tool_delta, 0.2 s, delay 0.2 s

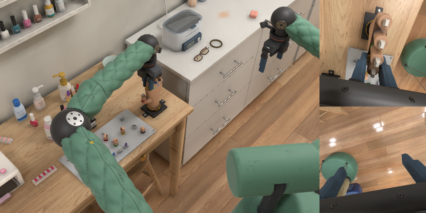R 457 1046 1207, 0 100 0, 73 0 68, 110. L -38 1150 1176, 0 100 -1, 73 0 -69, 22. Base. Camera 1313, 1 74 68, 100 -1 0

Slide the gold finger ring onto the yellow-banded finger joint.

R500500500500500500500 L500499498500500500510 B500500500
